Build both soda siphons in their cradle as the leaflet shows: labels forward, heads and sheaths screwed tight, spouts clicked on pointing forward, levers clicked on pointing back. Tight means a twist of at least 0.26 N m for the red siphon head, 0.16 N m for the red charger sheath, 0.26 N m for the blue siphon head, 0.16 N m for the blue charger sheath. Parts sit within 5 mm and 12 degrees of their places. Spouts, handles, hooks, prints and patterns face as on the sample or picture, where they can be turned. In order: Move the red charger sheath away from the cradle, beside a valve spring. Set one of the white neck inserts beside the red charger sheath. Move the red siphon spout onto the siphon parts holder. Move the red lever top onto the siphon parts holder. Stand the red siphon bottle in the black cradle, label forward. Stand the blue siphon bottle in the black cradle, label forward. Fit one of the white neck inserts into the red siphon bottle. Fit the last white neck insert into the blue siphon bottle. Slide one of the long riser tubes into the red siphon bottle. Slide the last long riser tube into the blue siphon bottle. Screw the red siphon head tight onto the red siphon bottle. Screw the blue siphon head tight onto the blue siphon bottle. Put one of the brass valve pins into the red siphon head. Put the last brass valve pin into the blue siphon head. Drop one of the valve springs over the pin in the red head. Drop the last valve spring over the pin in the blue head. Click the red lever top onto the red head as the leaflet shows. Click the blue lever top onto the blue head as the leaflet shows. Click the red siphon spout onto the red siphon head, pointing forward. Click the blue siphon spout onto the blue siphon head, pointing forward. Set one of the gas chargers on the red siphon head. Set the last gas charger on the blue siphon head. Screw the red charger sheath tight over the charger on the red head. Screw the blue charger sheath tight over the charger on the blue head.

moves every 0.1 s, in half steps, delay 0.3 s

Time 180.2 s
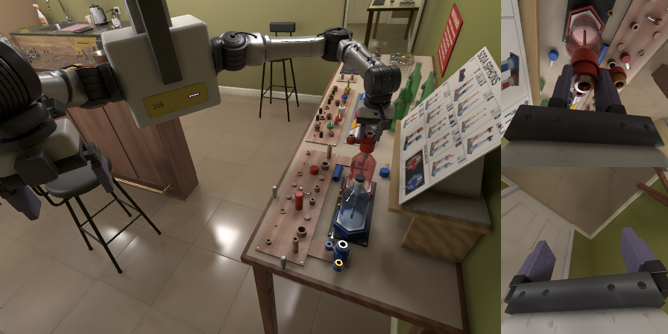C540 R423565325500600500590500544094e351532361 L579624430500600500404500526034e567577511

hold
L500500500500504500500
L500500500500524500500
L500500500500548500500
L500500500500576500500e501492497
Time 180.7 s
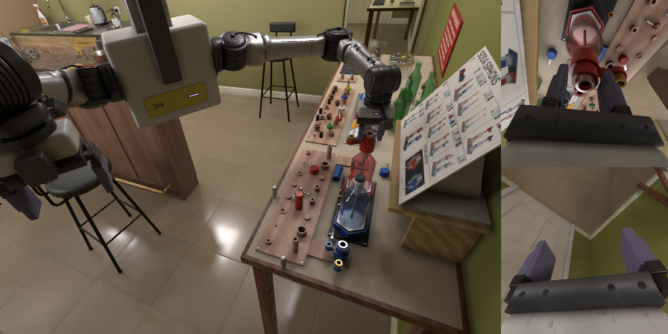C540 R423565325500600500590500544094e351532361 L579624430500600500403500526044e567577511

L500500500500598500500
L502500499500606500500
L500500500500608500500
L500500500500608500500
L500500500500608500500
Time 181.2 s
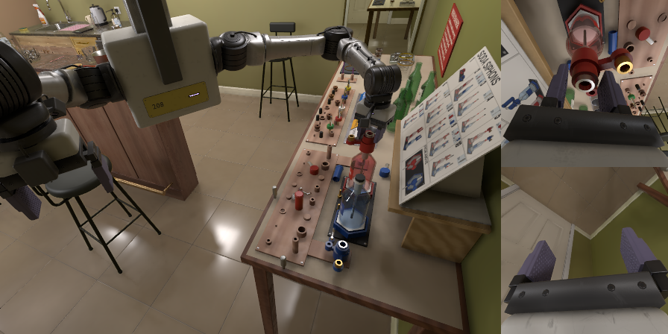C540 R423565325500600500590500544094e351532361 L579624430500600500438500578044e567576511

L500500500500610500500
L500500500500610500500
L500500500500610500500
L500500500500608500500e501492497
L500500500500608500500
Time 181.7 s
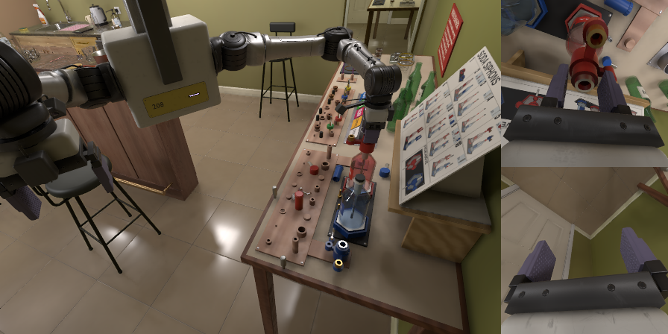C540 R423565325500600500590500544094e351532361 L579624430500600500534500594044e567577511

L500500500500608500500
L500502500500610500500
L500500500500610500500
L500498500500608500500
L500500500500608500500
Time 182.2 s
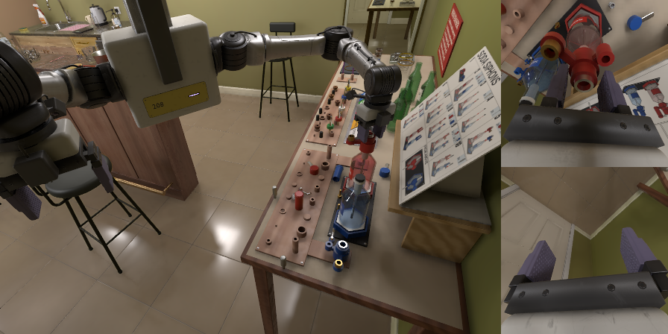C540 R423565325500600500590500544094e351532361 L579624430500600500598500519044e567576511

L500500500500610500500
L500500500500610500500
L500500500500610500500e501492502
L500500500500610500500
L500500500500608500500
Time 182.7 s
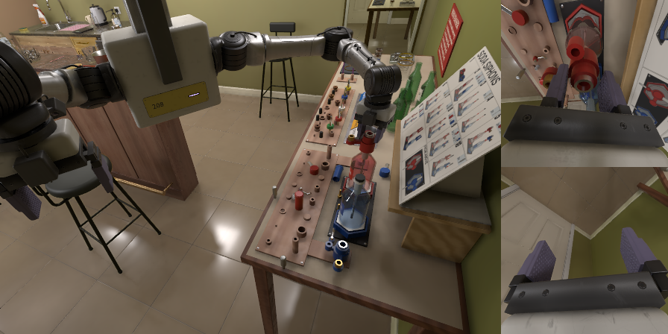C540 R423565325500600500590500544094e351532361 L579624430500600500559500419044e567577511

L500500500500608500500
L500500500500608500500
L500500500500608500500
L500500500500610500500
L500500500500606500500
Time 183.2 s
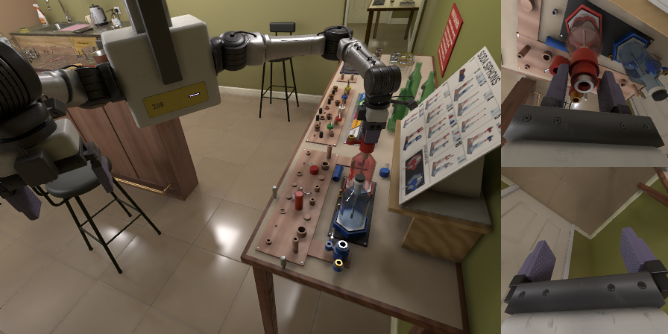C540 R423565325500600500590500544094e351532361 L579624430500600500462500408044e568576511

L500500500500586500500
L500500500500562500500
L500500500500534500500
hold
hold
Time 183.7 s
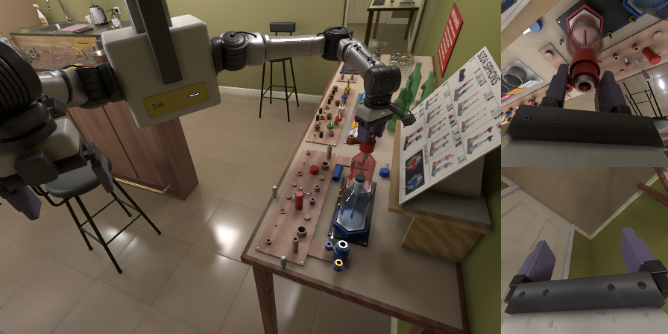C540 R423565325500600500590500544094e351532361 L579624430500600500405500468044e567576511

L500500500500500500481
hold
hold
hold
hold
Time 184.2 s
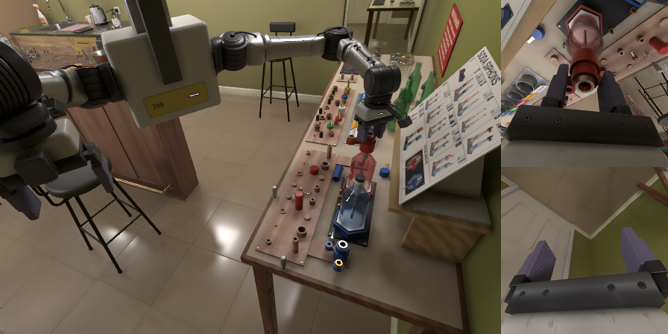C540 R423565325500600500590500544094e351532361 L579624430500600500404500473044e567576511

hold
hold
hold
hold
hold
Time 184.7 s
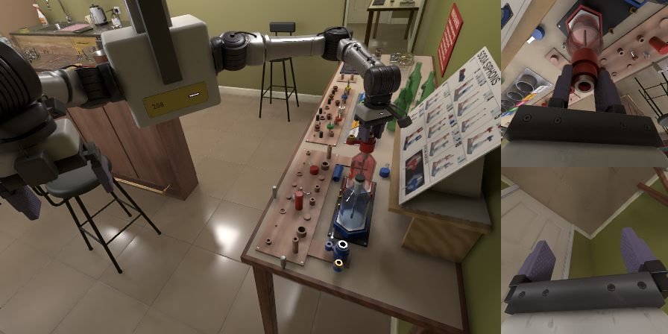C540 R423565325500600500590500544094e351532361 L579624430500600500404500473034e567576511

L500500500501476502500e501490502
L500500500500450500500
L500500500500422500500
L500500500500402500500
L500500500498394501500
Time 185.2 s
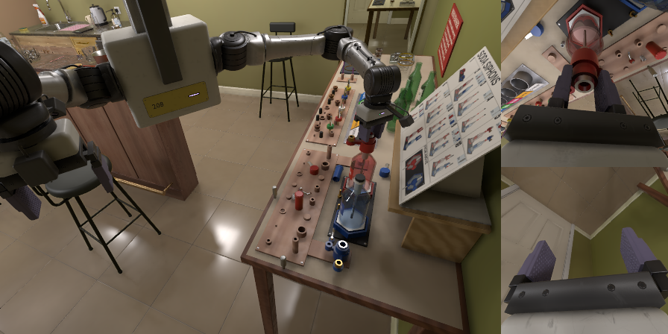C540 R423565325500600500590500544094e351532361 L579624430500600500410500456034e568575511

L500500500498392501500
L500500500500390500500
L500500500500390500500
L500500500498390501500
L500500500500390500500
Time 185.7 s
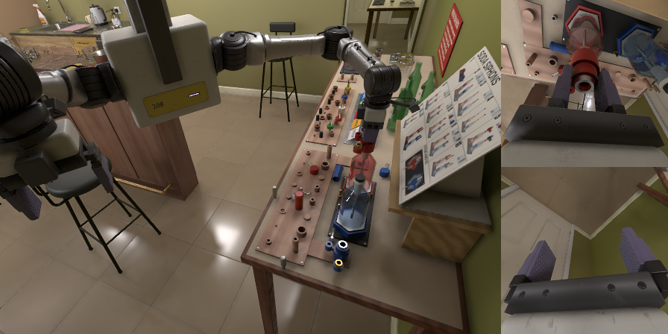C540 R423565325500600500590500544094e351532361 L579624430500600500476500403034e568576511

L500500500500390500500
L500500500499392498500e501492502
L502500499499392498500
L502500499500390500500
L500500500499390498500
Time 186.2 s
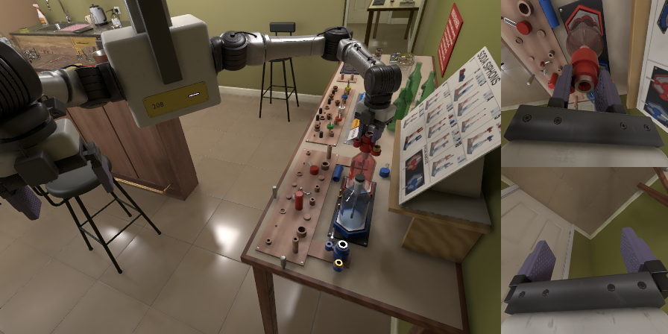C540 R423565325500600500590500544094e351532361 L579624430500600500572500430034e567577511

L500500500499390498500
L502500499500392500500
L502500499502392499500
L502500499501390497500
L500500500501390497500
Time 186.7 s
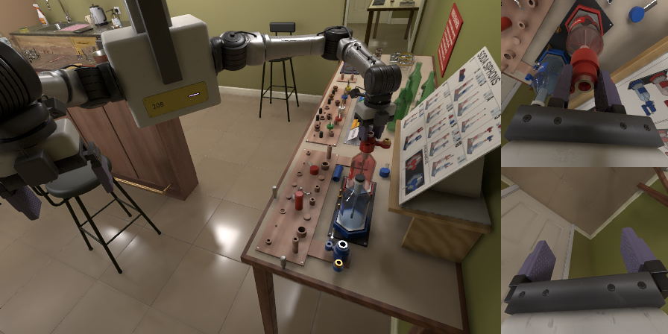C540 R423565325500600500590500544094e351532361 L579624430499600500597501526034e567576511

L502500499502390499500e501492502
L502500499502390499500
L503500501502392499500
L501500502502392499500
L501500502502390499500
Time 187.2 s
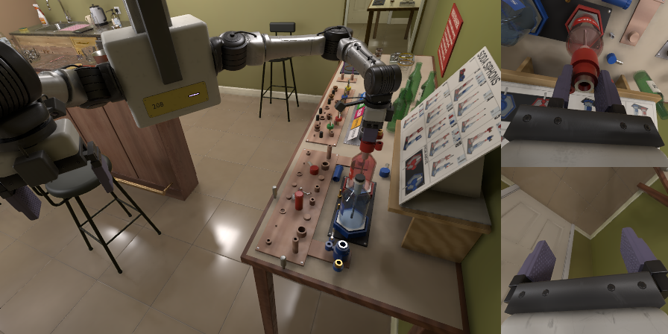C540 R423565325500600500590500544094e351532361 L579623430499600500527500596034e567576511

L500500500502390499500
L500500500502390499500
L501500502500394500500
L501500502500414500500
L500500500500438500510
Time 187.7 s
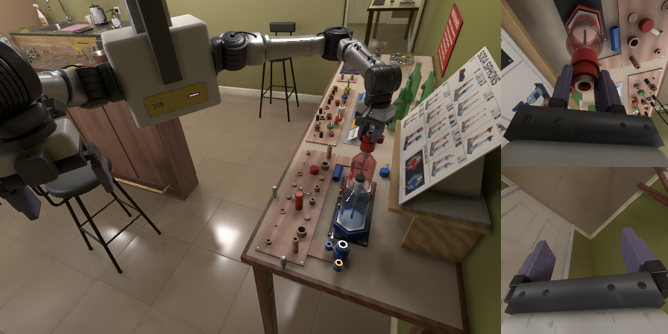C540 R423565325500600500590500544094e351532361 L579623430500600500432500573034e567576511

L500500500502466499500
hold
hold
L500500500500500500500
hold
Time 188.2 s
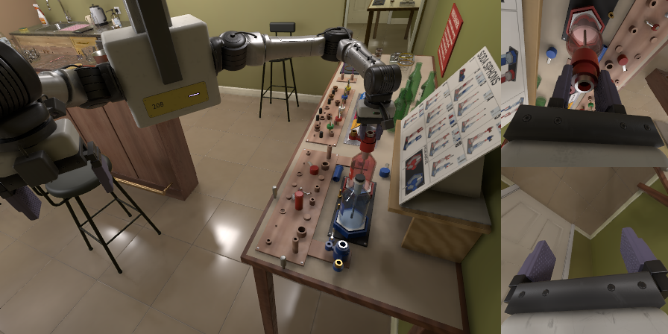C540 R423565325500600500590500544094e351532361 L579623430500600500402500522040e567577511

L500500500500504500500
L500500500500522500500
L500500500500546500500
L500500500500574500500
L500500500501594502500e501492502
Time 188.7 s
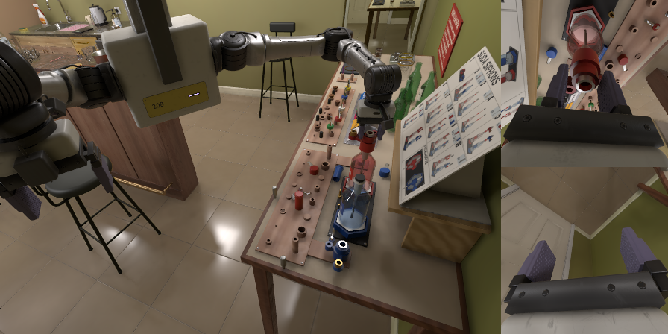C540 R423565325500600500590500544094e351532361 L579623430500600500404500528044e567577511

L500500500501602502500
L500498500500604500500
L500500500500604500500
L500500500500604500500
L500500500500604500500
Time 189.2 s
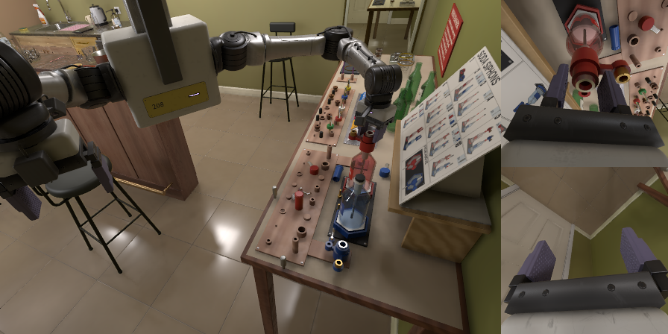C540 R423565325500600500590500544094e351532361 L579623430500600500449500586044e568576511

L500500500500606500500
L500500500500606500500
L500500500500604500500
L500500500500604500500e501492502
L500500500500606500500
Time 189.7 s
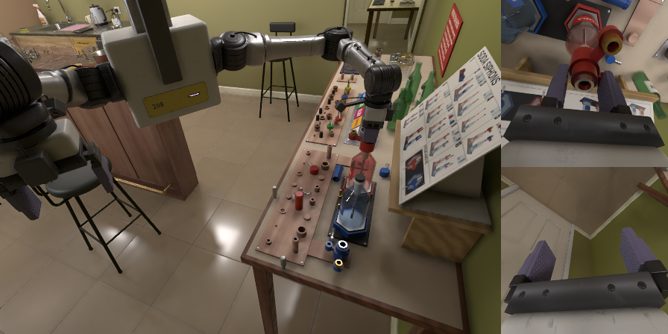C540 R423565325500600500590500544094e351532361 L579623430500600500544500590044e567577511

L500500500500606500500
L500502500500604500500
L500500500500604500500
L500500500500602500500
L500500500500584500500
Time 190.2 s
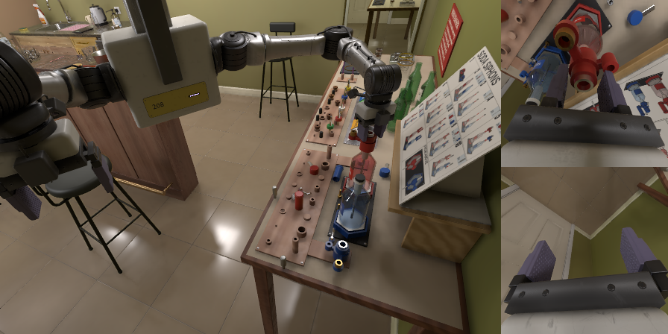C540 R423565325500600500590500544094e351532361 L579623430500600500600500503044e567576511

L500500500500560500500
L500500500500532500500
hold
hold
L500500500500500500481
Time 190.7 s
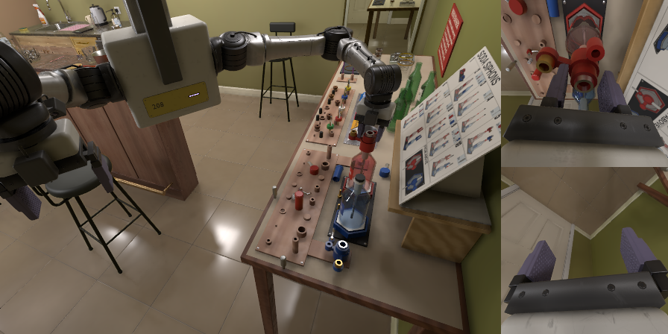C540 R423565325500600500590500544094e351532361 L579623430500600500580500440044e567576511

hold
hold
hold
hold
hold
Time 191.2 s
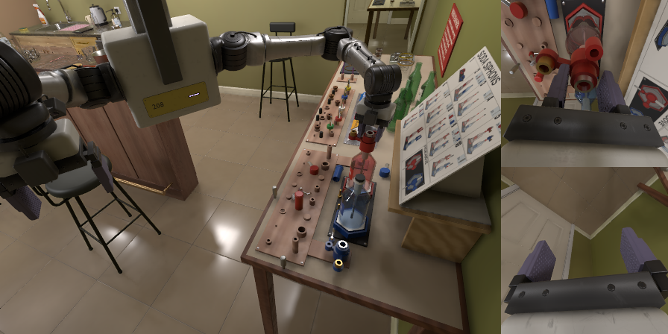C540 R423565325500600500590500544094e351532361 L579623430500600500580500440037e567576511

hold
hold
L500500500500478500500
L500500500500452500500
L500500500500426500500
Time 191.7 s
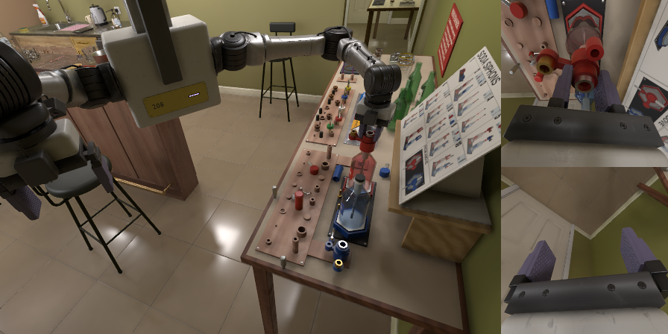C540 R423565325500600500590500544094e351532361 L579623430500600500580500440033e567576511

L500500500500408500500e501492497
L502500499500400500500
L502500499500398500500
L500500500500396500500
L500500500500396500500
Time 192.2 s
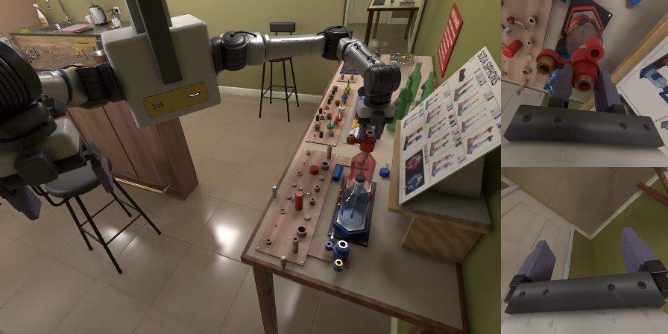C540 R423565325500600500590500544094e351532361 L579623430500600500600500506033e568576511

L500500500500396500500
L502500499500396500500
L502500499500396500500
L500500500500398500500
L500500500500398500500
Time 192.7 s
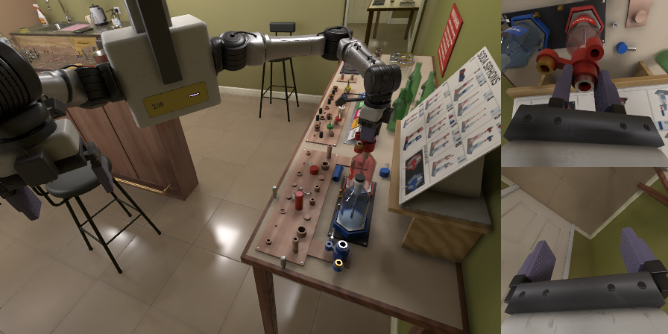C540 R423565325500600500590500544094e351532361 L579623430500600500550500586033e567576511

L500500500500396500500e501492502
L500500500500396500500
L500500500500400500500
L500500500500420500500
L500500500500442500500
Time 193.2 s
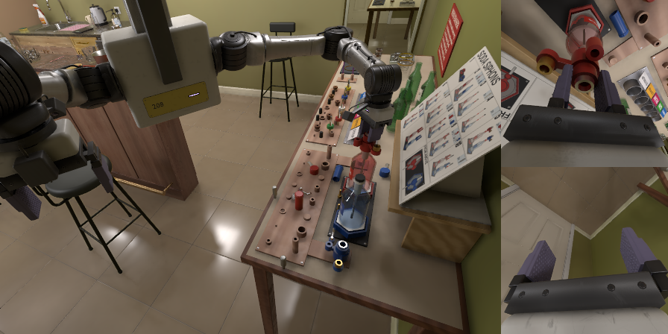C540 R423565325500600500590500544094e351532361 L579623430500600500465500594033e568576511

L502500499500468500500
hold
L500500500
hold
hold
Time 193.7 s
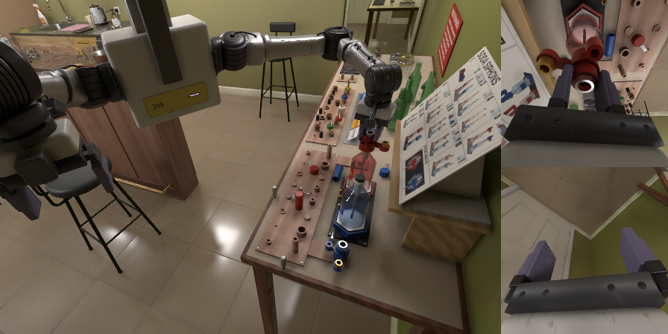C540 R423565325500600500590500544094e351532361 L579623430500600500421499561033e567576511

L500496500
L500492500
hold
hold
hold
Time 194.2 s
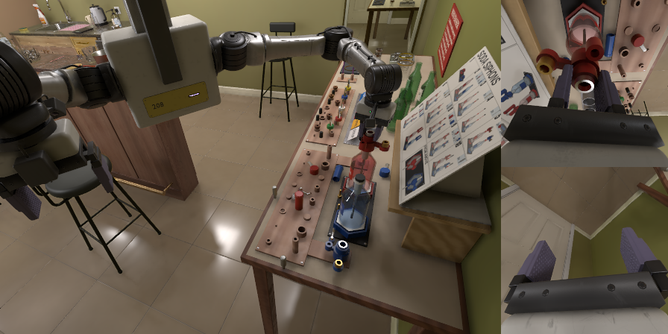C540 R423565325500600500590500544094e351532361 L579622430500600500421500561033e568576511

hold
hold
L500500500500512500500
L500500500500526500500
L500500500500540500500
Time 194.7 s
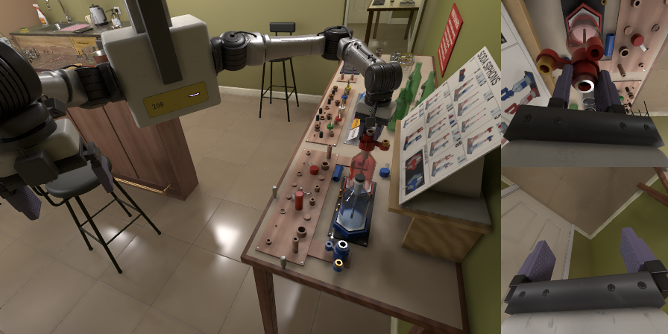C540 R423565325500600500590500544094e351532361 L579622430500600500421500562033e567576511

L500498500500550500500
L500498500500546500500
L500500500500534500500
L500502500500518500500
L502502499
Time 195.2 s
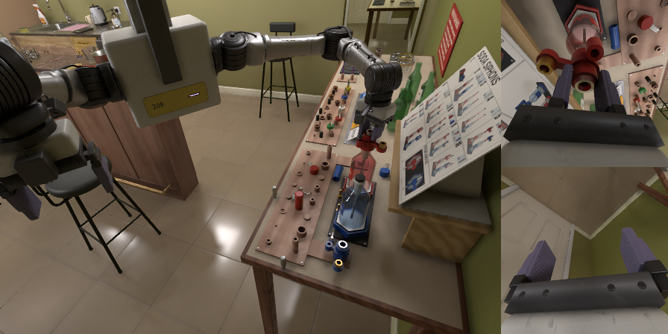C540 R423565325500600500590500544094e351532361 L579622430500600500445500584033e567576511

L502504499
L500508500
hold
hold
hold
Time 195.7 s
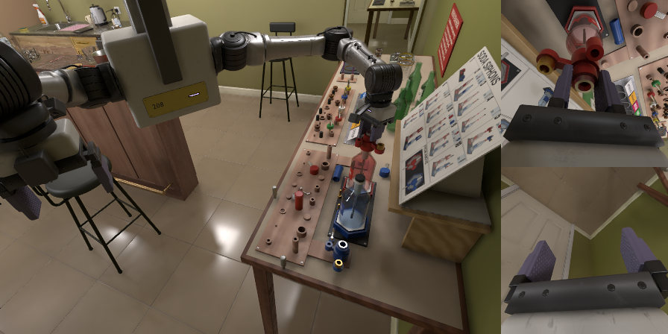C540 R423565325500600500590500544094e351532361 L579623430500600500455500589033e567577511

hold
hold
L500502500498522501505
L500502500498548501500
L500502500500576500500
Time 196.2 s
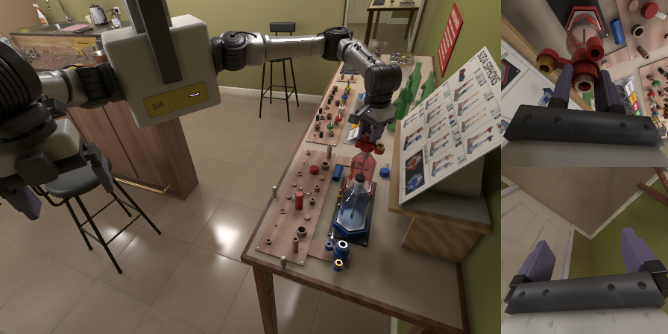C540 R423565325500600500590500544094e351532361 L579623430500600500455500589033e567577511

L500502500500598500500
L500502500500606500500
L500502500500608500500e501492502
L500502500500608500500
L500502500501606502500
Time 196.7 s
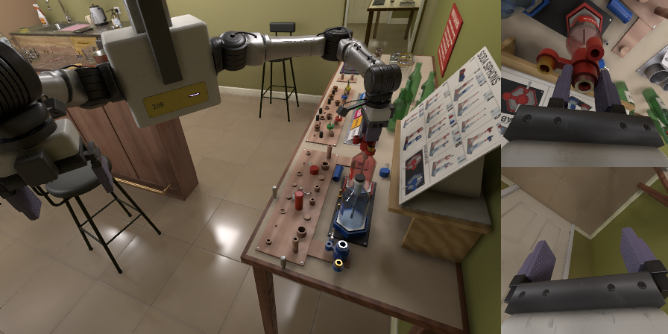C540 R423565325500600500590500544094e351532361 L579623430500600500526500596034e567577511

L500502500500608500500
L499502498500608500500
L500502500500608500500
L500502500500608500500
L500502500500606500500
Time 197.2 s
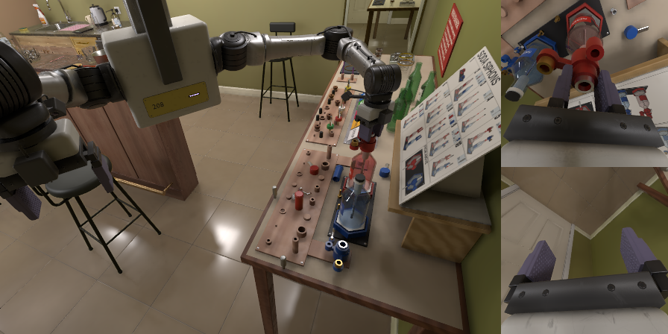C540 R423565325500600500590500544094e351532361 L579623430500600500596500528034e567576511

L499502498500608500500
L499502498500608500500e501492497
L500502500500608500500
L500502500500608500500
L500502500500606500500
